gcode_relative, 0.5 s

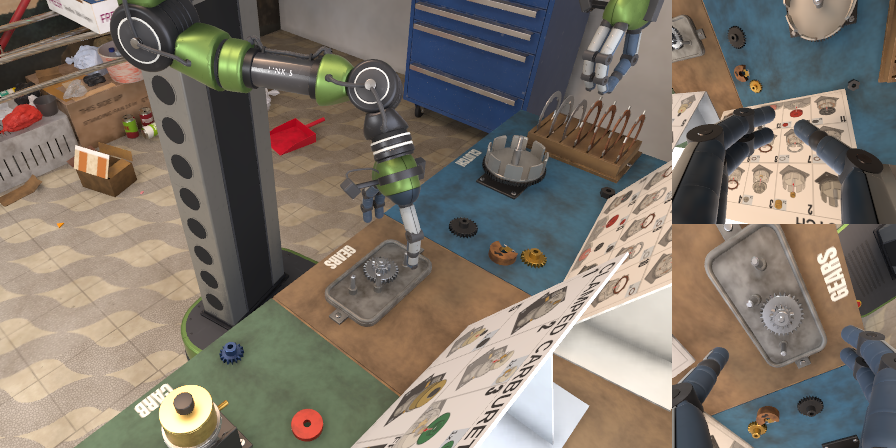R 430 -180 88, 1 0 -100, -84 54 -1, 108, tips 0 -63 146, 12 61 147, -12 62 147. L 636 156 263, 1 -29 -96, 45 86 -26, 18, tips 0 18 145, 12 -17 146, -12 -17 146. Base. Camera 686 -754 656, -40 64 -66, 85 53 -1

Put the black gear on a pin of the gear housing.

T1 G91 G1 X34.6 Y80.0 Z0.9 A1.0 B0.1 C1.3 S68.6
T1 M100 (thumb) 0.0 17.8 0.4
T1 M100 (index) 0.0 -19.1 0.3
T1 M100 (middle) 0.0 -18.5 0.4
T2 G91 G1 X0.0 Y0.0 Z0.0 A0.0 B0.0 C0.0 S18.0
